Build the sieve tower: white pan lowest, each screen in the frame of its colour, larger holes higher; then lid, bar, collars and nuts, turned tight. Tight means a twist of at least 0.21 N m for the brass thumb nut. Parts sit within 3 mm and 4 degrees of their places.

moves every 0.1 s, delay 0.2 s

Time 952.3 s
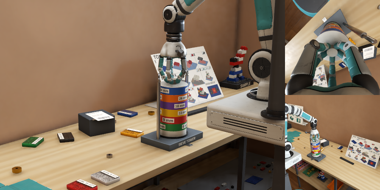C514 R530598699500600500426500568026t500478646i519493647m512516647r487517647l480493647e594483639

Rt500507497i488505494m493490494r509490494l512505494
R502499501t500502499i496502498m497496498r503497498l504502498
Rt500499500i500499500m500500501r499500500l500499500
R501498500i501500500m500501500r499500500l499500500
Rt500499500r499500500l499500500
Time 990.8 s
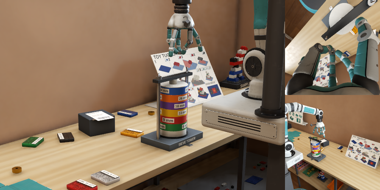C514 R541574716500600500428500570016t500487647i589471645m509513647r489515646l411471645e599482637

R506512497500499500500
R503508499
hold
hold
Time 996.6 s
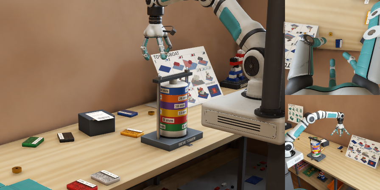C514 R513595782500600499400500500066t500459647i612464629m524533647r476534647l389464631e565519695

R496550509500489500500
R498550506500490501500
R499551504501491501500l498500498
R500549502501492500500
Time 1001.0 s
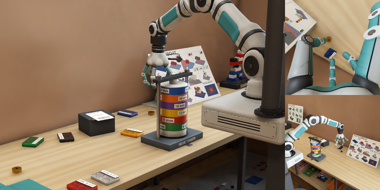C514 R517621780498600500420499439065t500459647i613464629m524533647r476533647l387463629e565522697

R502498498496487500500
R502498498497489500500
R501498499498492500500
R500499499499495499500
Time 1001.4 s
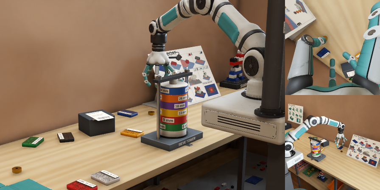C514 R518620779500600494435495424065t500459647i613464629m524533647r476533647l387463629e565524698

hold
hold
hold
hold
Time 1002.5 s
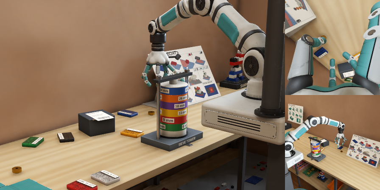C514 R518620779501600493439495421065t500459647i613464629m524533647r476533647l387463629e565524699

R497502503506500501500
R496501504505500501500
R494501506502499500500
R491506511500497500500
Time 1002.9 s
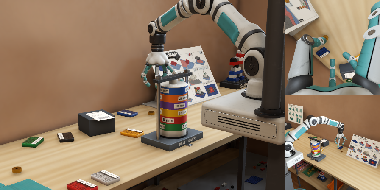C514 R516621780500600499439499421065t500459647i613464629m524533647r476533647l387463629e565523698

R489513513500495500500
R491518510500490500500
R494521507501487501500
R497524504501487501500
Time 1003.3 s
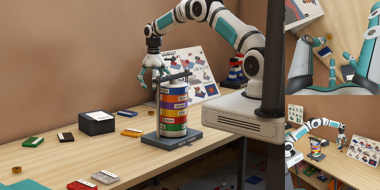C514 R512626785500600499446499416066t500459647i613464629m524533647r476533647l387463629e561533702

R499525502500489500500
R500522500500494500500
R500516500
R500508500
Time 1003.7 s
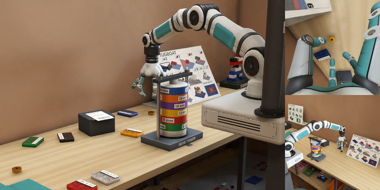C514 R511637787500600499460499408066t500459647i613464629m524533647r476533647l387463629e560540704

hold
hold
hold
R501499499
hold
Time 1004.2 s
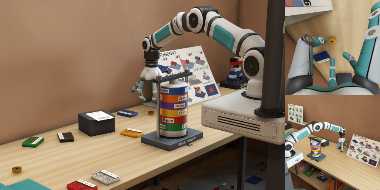C514 R511640787500600499460499408066t500459647i613464629m524533647r476533647l387463629e559541705

hold
R501507499t500504500m497497500r503497500
R501517500t500506500m497496500r503496500
R500523500t500506500m497496500r503496500
R500524500t500506500m497496500r503496500
R501523499t500506500m497496500r503496500
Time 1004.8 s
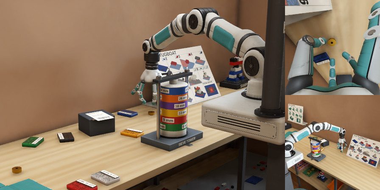C514 R511645787500600499460499408058t500463647i613464629m522530647r478530647l387463629e559545706

R501520499t500506500m497496500r503496500
R501514500t500506500m497496500r503496500
R501510499t500506500m497496500r503496500
R500504499t500506500m497496500r503496500
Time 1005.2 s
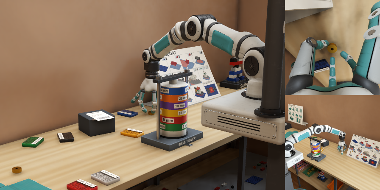C514 R511655787500600499460499408046t500471647i613464629m519526647r481526647l387463629e558551707

R500501499t500506500m497496500r503496500
Rt500506500m497496500r503495500
Rt500506500m497496500r503495500
Rt500506500m497495500r503495500
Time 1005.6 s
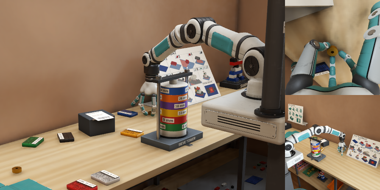C514 R510657787500600499460499408034t500478647i613464629m515521647r484521647l387463629e558552707

Rt500502499m499499499r501499499
R501500499t500507496i498500502m496495497r504495497l502501502
Rt500513492i495502505m493491494r507490494l505502505
Rt500517490i494502505m491487492r509487492l506502505
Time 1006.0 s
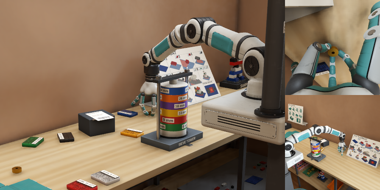C514 R510657787500600499460499408028t500481648i613464629m514519647r486519647l387463629e558552707

Ri494502505l506502505
R501498499i494502505m490488492r509487492l506502505
R501494499i494502505m490488493l506502505
R501487500i494502504l506502505
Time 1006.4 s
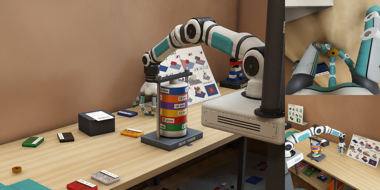C514 R511657787500600499460499408025t500483646i606466635m514518646r487518646l394466635e558551707

R501476499500499500500i495502504l506502504
R501465498500497500500i496501503l503501502
R503456493500495500500i496501503
R506450487500492500500i499500500l503501502
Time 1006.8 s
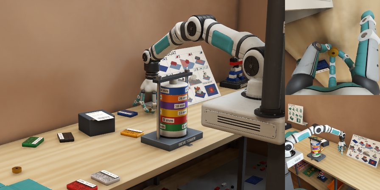C514 R511650787500600499461499408025t500483646i600468640m514518646r487518646l401468640e559545706

R510449479500491500500
R513453473500491500500
R515456470500490500500
R516458468499490500500
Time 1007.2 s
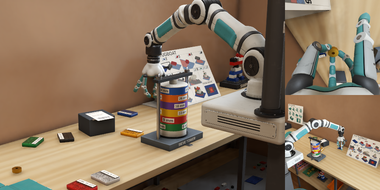C514 R514629780500600500472500404025t500483646i595469643m514518646r487518646l403469642e563524697

R516458467499490500500
R516458466500489499500
R516458466500489499500
R516458467499489500500
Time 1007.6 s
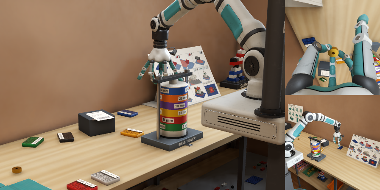C514 R521610766499600500488500401025t500483646i594469644m514518646r487518646l404469642e571505684

R516458467499489500500
R516459467499490500500
R516460465499490499500
R517462464499489499500
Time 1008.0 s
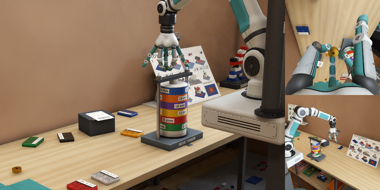C514 R528592751499600500505501400025t500483646i594469644m514518646r487518646l404469642e580492668

R518465461499490500500
R520470459499491500500
R521480457500491500500
R521491457499491500500t500515492m489489493r510488493
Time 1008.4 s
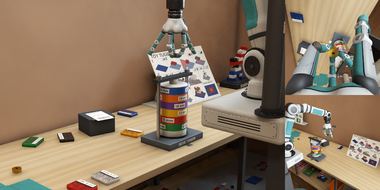C514 R535576735499600500520500402025t500483646i594469644m514518646r487518646l404469642e591485650

R517502465499493500500
R512509476499496499500
R507512487499498499500
R503513494500499500500
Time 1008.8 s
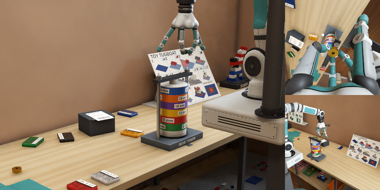C514 R543574718499600500531500405026t500483646i594469644m513519647r487518647l404469642e599482637

R501508498
hold
hold
hold
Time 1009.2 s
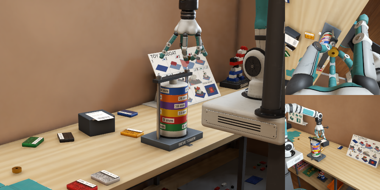C514 R544579715500600500533500406026t500483646i594469644m513519647r487518647l404469642e599482636

hold
Rt500514492m490488492r510487492
hold
R502500501
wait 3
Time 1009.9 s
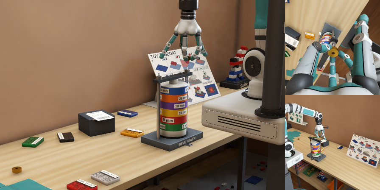C514 R545579715500600500533500406025t500483646i594469644m513518646r487518647l404469642e599482636

R501507500
R501514499
R501515499
R501512500
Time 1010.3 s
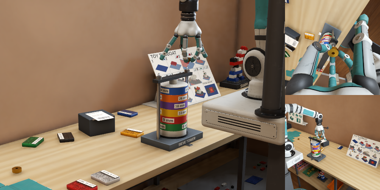C514 R545582715500600500533500406025t500483646i594469644m513518646r487518647l404469642e599482637

R501510500
R501508500
R501505500
hold
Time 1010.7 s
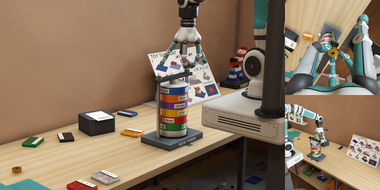C514 R545587715500600500533500406025t500483646i594469644m513518646r486518647l404469642e597483639

hold
R502501501500511500500
R502501501500524500500
R503501501500537500500
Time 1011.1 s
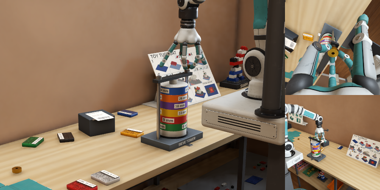C514 R544587715500600500526500404025t500483646i594469644m513518646r486518647l404469642e597483639

R503501501500547500500
R503501500500551500500
R503501500500553500500
R503501500500553500500
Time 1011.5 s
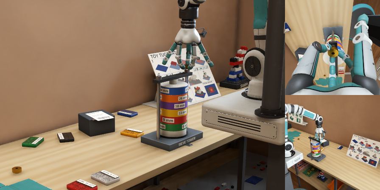C514 R545587715500600500462500407025t500483646i594469644m513518646r487518647l404469642e598483639

R503500500500552500500
R503500500499552499500
R502501499499553499500
R502501499500553500500
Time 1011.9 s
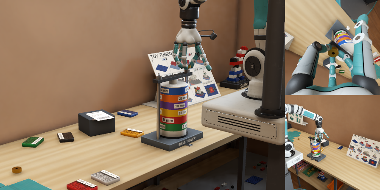C514 R545587715499600500411500454025t500483646i594469644m514518646r487518647l404469642e598482638

R502500499500553500500
R502500499500553500500t500514493m488489492
R501501499500552500500
R501500499500552500500
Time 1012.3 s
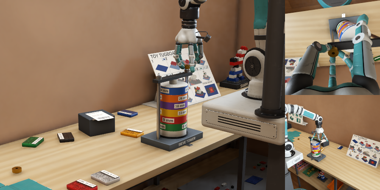C514 R545587714500600500409500542025t500483646i594469644m514518646r488518646l404469642e598482638

R501500500499553499500
R501501500499552500500
R501501500500552500500
R501500500500553500500
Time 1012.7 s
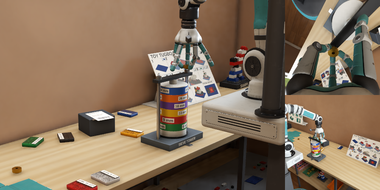C514 R545587714500600499466500594025t500483647i594469644m514518646r488518646l404469642e598482638

R500500500500552500500
R500500501500552500500
R501501501500552500500
R501501501500552500500
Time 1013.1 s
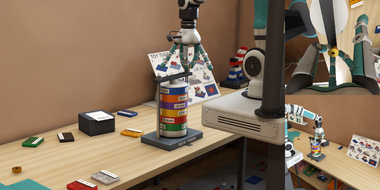C514 R545587714500600500544500590025t500482647i594469644m514518646r488518646l404469642e598482638

R501500502500552500500
R501500502500552500500
R501500502500552500500
R501500502500552500500t500515491m488491493
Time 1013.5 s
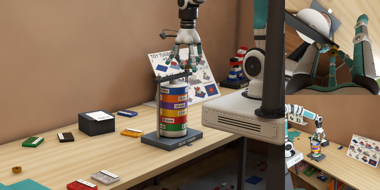C514 R544587714500600500595500531025t500482647i594469644m514518646r487518646l404469642e598482639

R502500502500552500500
R502500502500552500500
R502500502500548499500
R502500501500530499500
